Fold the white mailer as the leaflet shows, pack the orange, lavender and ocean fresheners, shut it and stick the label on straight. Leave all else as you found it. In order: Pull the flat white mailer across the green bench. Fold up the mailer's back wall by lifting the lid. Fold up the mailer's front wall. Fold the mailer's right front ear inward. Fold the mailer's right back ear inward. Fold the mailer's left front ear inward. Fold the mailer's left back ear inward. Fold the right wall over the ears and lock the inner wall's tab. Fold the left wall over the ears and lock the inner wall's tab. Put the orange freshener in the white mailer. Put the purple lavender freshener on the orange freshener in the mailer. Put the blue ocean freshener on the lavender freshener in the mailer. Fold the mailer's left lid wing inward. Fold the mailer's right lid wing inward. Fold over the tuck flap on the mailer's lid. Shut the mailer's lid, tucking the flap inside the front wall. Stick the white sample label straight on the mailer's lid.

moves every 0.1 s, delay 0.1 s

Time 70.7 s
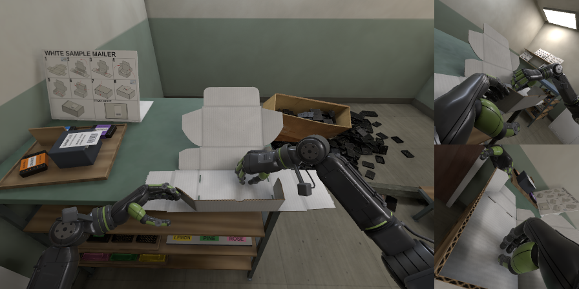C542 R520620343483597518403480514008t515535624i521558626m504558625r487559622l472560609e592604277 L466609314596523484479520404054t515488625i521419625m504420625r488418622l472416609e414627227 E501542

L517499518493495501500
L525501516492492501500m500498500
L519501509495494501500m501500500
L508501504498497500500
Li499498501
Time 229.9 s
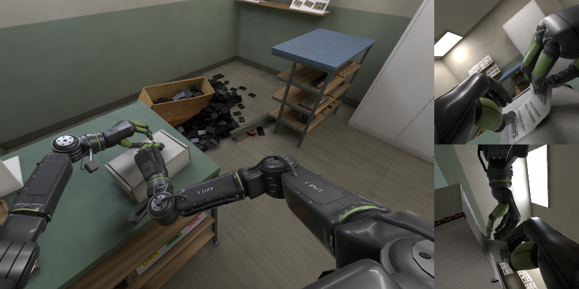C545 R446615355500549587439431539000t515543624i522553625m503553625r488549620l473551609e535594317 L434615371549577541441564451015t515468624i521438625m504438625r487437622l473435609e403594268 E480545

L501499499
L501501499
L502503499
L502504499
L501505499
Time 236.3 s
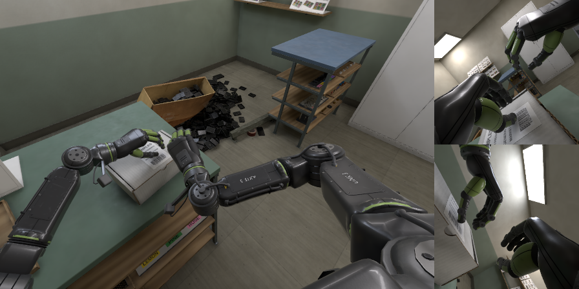C545 R470606357500549587439431539020t514529625i521564626m504564625r488564621l473567609e560588321 L446616361549576542442565451018t516471625i521438625m504438625r487437622l473435609e400603258 E480545

L514504487t503507501
L509504492t503507501
L504504496t502506501
hold
L502504498
Lt501506500
Lt501505500
Lt500505500
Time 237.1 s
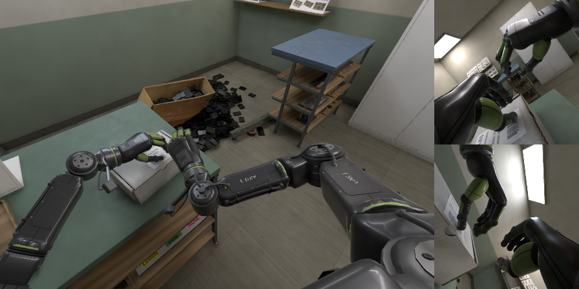C545 R470606358500549587439431539020t514529625i521564626m504564625r488564621l473567609e560588321 L450616358549576542442565451017t517470625i521438625m504438625r487437622l473435609e400605254 E480545

L502503498t500505501
Rt501495500i500506500m500506500r499506500l500505500 L502502498
R504497501t501484500i500516500m500515500r500511500l500513500 L501495499
R507494502m500515500r500511500l500513500 L500488497t500512501i500493500m500492500r500493500l500493500
R509493503r500511500l500510500 L498482488t500521499i500482500m500482500r500484500l499484500
R509493502m500504500l500505500 L497480478t499513499m500483500r500485500l500485500
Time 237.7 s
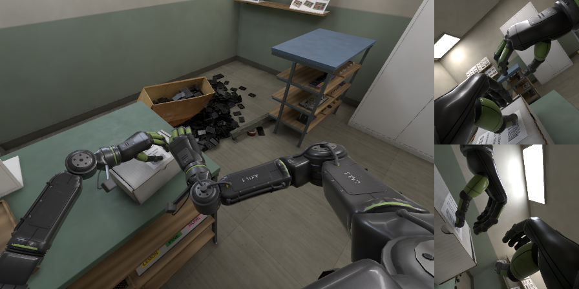C545 R471605358500549587439431539045t515517625i521577626m504576625r488574622l473578610e561587321 L451614357550577541441564451023t516475625i521437625m504437625r487436622l473434610e399604254 E480545

R508493501 L496481473t499506499r500489500l500489499
R507493502 L496481472
R507493503 L496481473
R508493503 L496481474t500499500
R509493503 L496481474
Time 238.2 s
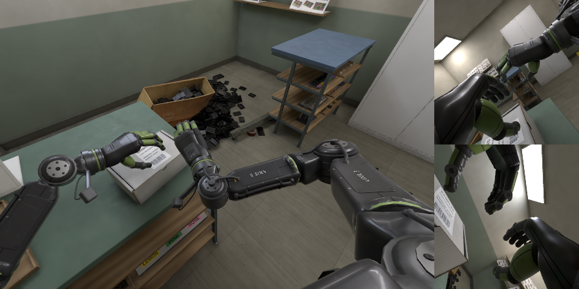C545 R476602360500549587439431539052t515513625i521580626m504580625r487581622l473583610e566585321 L448604344549577541441564451052t515487624i521420625m504420625r487419622l472417609e390602244 E480545

R509494503 L497481473
R508494502 L497481473
R507494502 L497483476e486489484
R505495501 L498489485
hold
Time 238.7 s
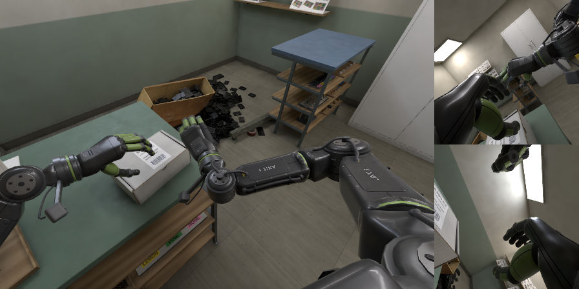C545 R480599362500549587439431539052t515513625i521580626m504580625r487581622l473583610e571582320 L446594330549577541441564451052t515487624i521420625m504420625r487419622l472417609e381598234 E480545

hold
hold
L495504516t500494500i500506500m500506500r500506500l500508500
L489509533t500488500i500512500m500512500r500512500l500514500
L487511539t500488500i500512500m500512500r500512500l500513500
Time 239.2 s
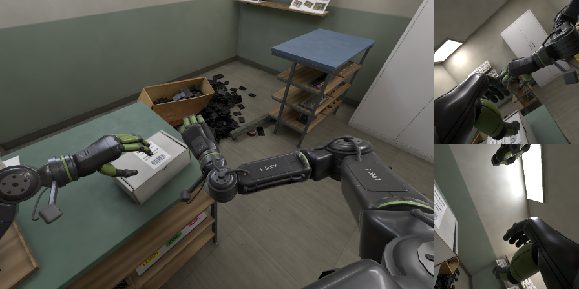C545 R480599362500549587439431539052t515513625i521580626m504580625r487581622l473583610e571582320 L445594332550576541442564451050t515486624i521421625m504421625r487420622l472418609e382598235 E480545

L487511539500500501500t500489500i500512500m500512500r500513500l500511500
L487510538t500491500i500504500m500505500r500506500l500505500
L487510538t500497500i500505500m500505500r500505500l500504500
L487512537t500497500
L488516535t500496498i500504499
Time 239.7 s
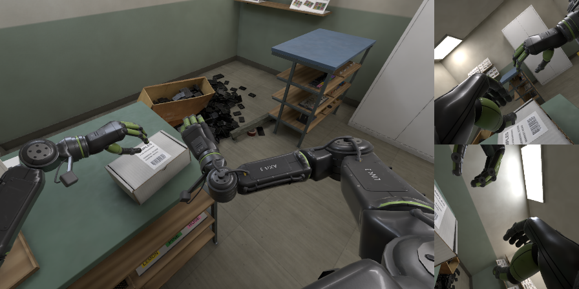C545 R480599362500549587439431539052t515513625i521580626m504580625r487581622l473583610e571582320 L437601354550577541441564451019t515470624i521436625m504436625r487436622l472434609e391598252 E480545

L489522533t500498500i500501500
L490526529t500495498i500503499m500502499
L494523516t501490498i500505499m500503499
R500499499 L498517504t500499500i500501500m500501500
L499509498t500498500i500501500m500501500
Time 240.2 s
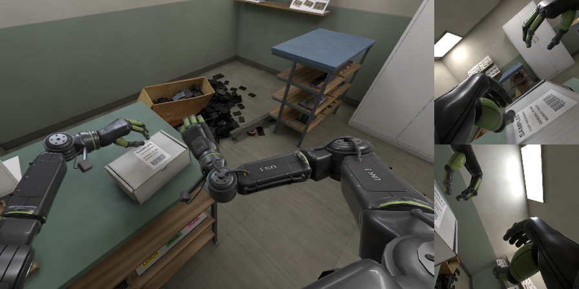C545 R480599362500549587439431539052t515513625i521580626m504580625r487581622l473583610e571582320 L432613370550577541441564451009t516464623i521441624m504439624r487437622l472435609e402594266 E480545

L500502498t499507502i500496501m500498501
hold
hold
L501499499
L501501498
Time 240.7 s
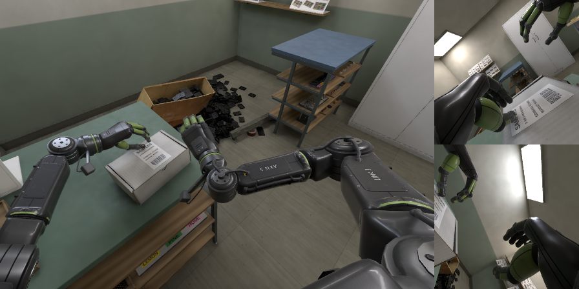C545 R480599362500549587439431539052t515513625i521580626m504580625r487581622l473583610e571582320 L432616370549577541441564451014t515468624i521438625m504438625r487437622l472435609e403595267 E480545

L500503498
L500504498
L501504499t500503501
Lt500504501
L501503499t500506501
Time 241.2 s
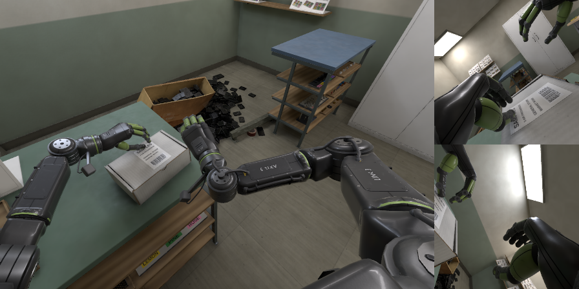C545 R480599362500549587439431539052t515513625i521580626m504580625r487581622l473583610e571582320 L432617370549577541441564451011t515465623i521438625m504438625r487437622l472435609e403595267 E480545

L500503500t500507502
L499504501t499508502
L498504502t499509502
L497504502t497510502
L497504502t496511502
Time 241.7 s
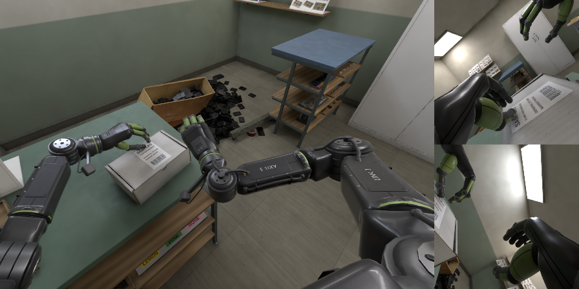C545 R480599362500549587439431539052t515513625i521580626m504580625r487581622l473583610e571582321 L431617371549577541441564451011t518464623i521438625m504438625r487437622l472435609e403594269 E480545

L497504502t494512502
L497505501t494513503
Lt493514503
Lt492515503
Lt491517503
Lt490517502
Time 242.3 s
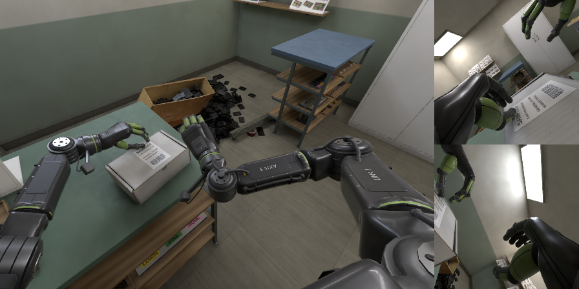C545 R480599362500549587439431539052t515513625i521580626m504580625r487581622l473583610e571582321 L430617372550577541441564451011t518464624i521438625m504438625r487437622l472435609e404593270 E480545

Lt490518502
Lt490519502
Lt491519502
Lt491520502
Lt491520502
L499498499500500500500t491521502
L500494498500500501500t491521502
L500491495t494526501i500493500m500493500r500493500l500493500
L504487481t497534497i500482500m500483500r500482500l500485501
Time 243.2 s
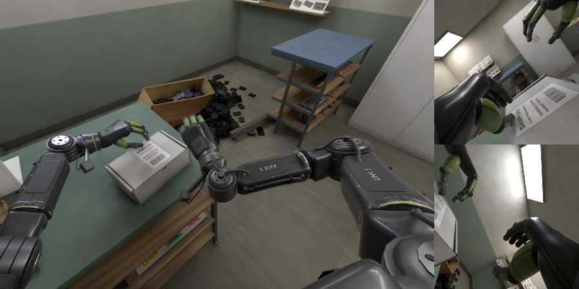C545 R480599362500549587439431539052t515513625i521580626m504580625r487581622l473583610e571582320 L430615372550577541441564451020t510474625i521438625m504438625r487437622l472435609e403593269 E480545

L509483466t501528497i500483500m500483500l500486500
L513482458t506518497l500490500
L514481458t507503499l500495499
L514480460t506486502l500497500e480505468
L513481462t504482502
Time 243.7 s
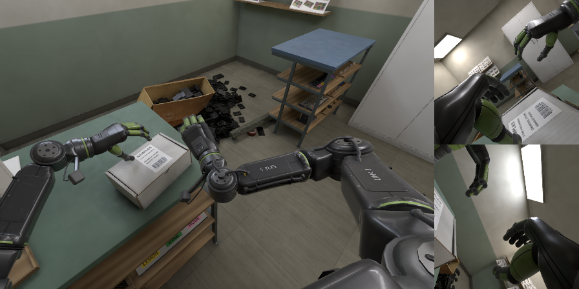C545 R480599362500549587439431539052t515513625i521580626m504580625r487581622l473583610e571582320 L435606355548577541441564451071t511506622i521420625m504420625r487420622l472419609e394601253 E480545

L513481462t502485501
L513481461t501492500
L513480461
L512482464
L508489477
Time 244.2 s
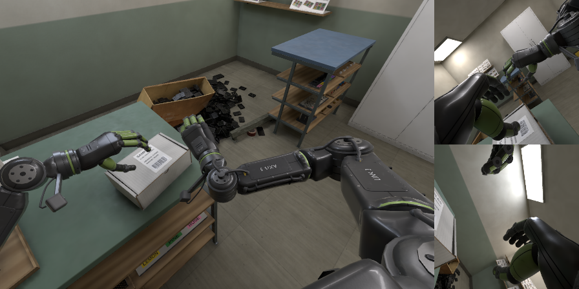C545 R480599362500549587439431539052t515513625i521580626m504580625r487581622l473583610e571582320 L442596335549577542441564451053t515487624i521420625m504420625r487420622l473417609e384600237 E480545

L503496492
hold
hold
hold
hold
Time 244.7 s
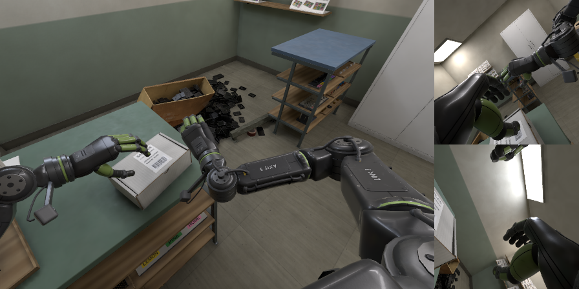C545 R480599362500549587439431539052t515513625i521580626m504580625r487581622l473583610e571582320 L444594329549577541441564451052t515487624i521420625m504420625r487420622l473417609e382599233 E480545

hold
hold
hold
hold
hold
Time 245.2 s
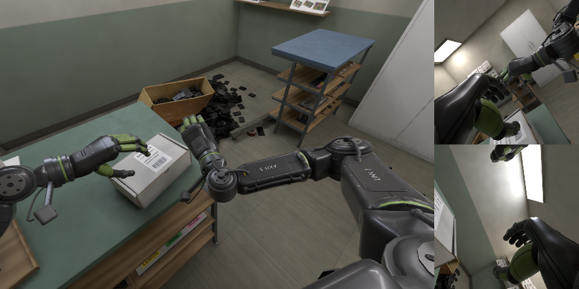C545 R480599362500549587439431539052t515513625i521580626m504580625r487581622l473583610e571582320 L444594329549577541441564451052t515487624i521420625m504420625r487420622l473417609e382599233 E480545

hold
hold
hold
hold
hold
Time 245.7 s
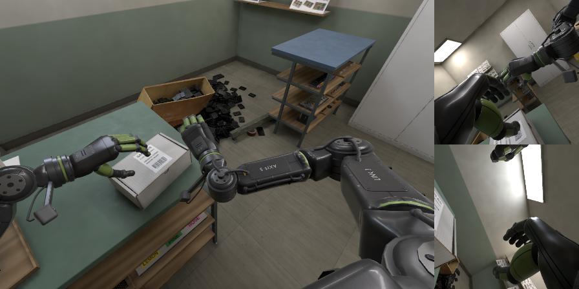C545 R480599362500549587439431539052t515513625i521580626m504580625r487581622l473583610e571582320 L444594329549577541441564451052t515487624i521420625m504420625r487420622l473417609e382599233 E480545

done
